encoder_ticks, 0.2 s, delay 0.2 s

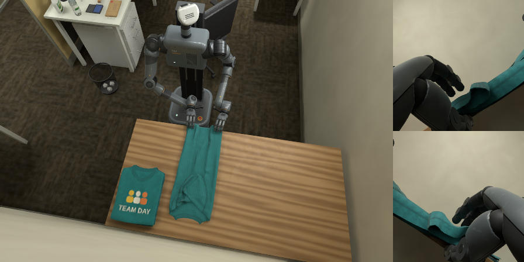R joints 30 15 -90 76 -72 -82 119, 478 105 4, 88 10 -47, 47 6 88, 37, tips 17 20 124, 26 74 125, 6 74 125, -15 75 121. L joints -31 20 -11 106 11 26 4, 475 290 4, 87 -13 -47, -47 7 -88, 42, tips 17 -19 123, 26 -76 124, 6 -78 124, -15 -75 121. Torso joints 582. Base. Camera 1208 262 1557, -41 -7 -91, -16 99 0
2387,2213,1029,2911,1230,1112,3397,37,17,20,124,26,74,125,6,74,125,-15,75,121,1697,2274,1924,3257,2169,2347,2089,42,17,-19,123,26,-76,124,6,-78,124,-15,-75,121,582,0,0,2048

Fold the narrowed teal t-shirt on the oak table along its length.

2385,2222,1032,2940,1230,1108,3377,4,19,43,118,25,58,122,6,65,122,-14,67,121,1686,2280,1926,3277,2168,2344,2095,25,18,-33,121,26,-67,123,6,-72,124,-15,-69,121,582,0,0,2048
